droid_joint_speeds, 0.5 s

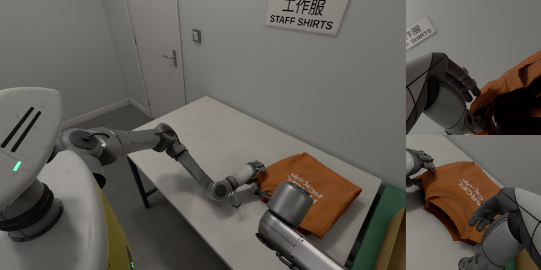R joints 80 58 -90 132 40 -67 89, 581 -97 193, 0 0 -100, 97 26 0, 54, tips 13 16 134, 24 86 136, 6 86 135, -11 86 131. L joints 50 39 -93 85 -45 -74 128, 721 126 62, 82 0 -57, -57 0 -82, 32, tips 15 -26 134, 25 -74 136, 6 -74 135, -11 -76 131. Torso joints 740. Base. Camera 193 -257 792, 39 67 -63, 86 -51 -2

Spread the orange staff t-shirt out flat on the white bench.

[0.00, 0.00, 0.00, 0.00, 0.00, 0.00, 0.00, 0.49, 0.000, 0.000, 0.000, 0.000, 0.000, 0.000, 0.000, 0.000, 0.000, 0.000, 0.000, 0.000, 0.00, 0.00, 0.00, 0.00, 0.00, 0.00, 0.00, 0.86, 0.002, -0.011, 0.000, 0.000, 0.018, 0.000, 0.001, 0.015, 0.001, 0.000, 0.015, 0.000, 0.000, 0.000, 0.000, 0.000]
